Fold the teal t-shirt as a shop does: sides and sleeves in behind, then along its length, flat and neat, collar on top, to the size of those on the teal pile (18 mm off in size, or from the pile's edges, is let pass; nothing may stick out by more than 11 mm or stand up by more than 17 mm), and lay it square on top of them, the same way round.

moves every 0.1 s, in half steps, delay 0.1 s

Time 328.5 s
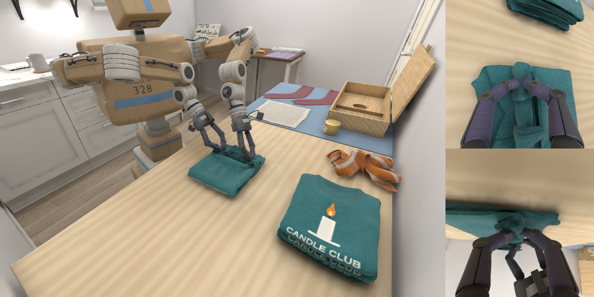C534 R499607408555572456558505581000t500489644i500506643e430531405 L524607392524576439448457426001t500511644i500494643e525529481

R498498504t500493500i500507501 L500496506t500507500i500493501
Rt500479502i500525504 L500496504t500521502i500476504
R500496504t500477502i500529504 L500496504t500523502i500472504
Ri500522503e498508496 L500498504t500516501
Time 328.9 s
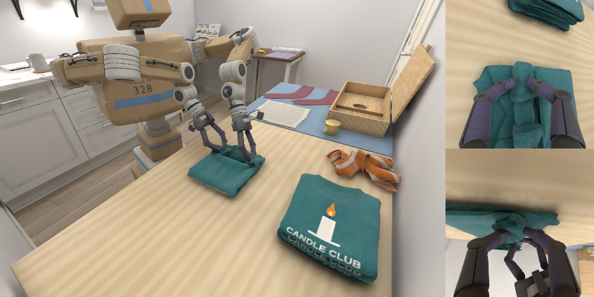C534 R499607409555572456558505581036t500472646i500524646e430531405 L524607393524576439448457426037t500529646i500476646e525529482

R498494502502500500500t500494501i500509501 L500494504502500498500t500505500i500491500
R498492502502500498500t500499500i500502500 L502490504
R498486504504498496500 L500486504504500496500
R498482502508500494500 L500482504506500496500
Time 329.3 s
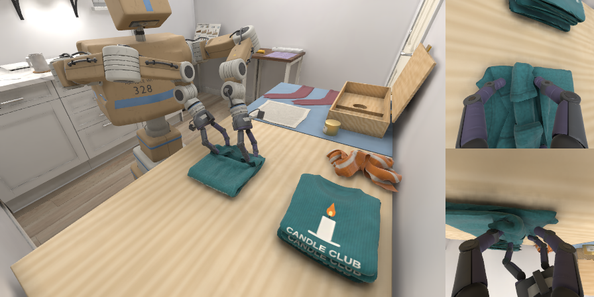C534 R499606410556572458558503582050t500466646i500533647e429532404 L525606394525577441447459425051t500534646i500467646e525528482

R498478500510500493500 L498478502508500494500
R498476502510500493500 L498474502510500493500
R498474502512500493500 L498474502510500493500
R498474500513500491500 L498472502512500493500
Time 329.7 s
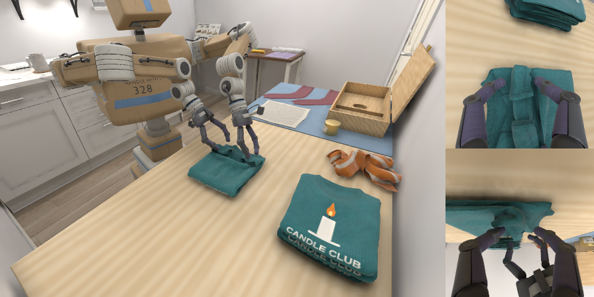C534 R500601410559572463558494581050t500466646i500533647e426530399 L525601394528579446446467423051t500534646i500467646e521524480

R496474500513500491500 L496474500513500491500
R496476500513500491500 L496474500511500491500
R496478500510498493500 L498476502508500492500
R498480500508498494500 L498480502508500494500
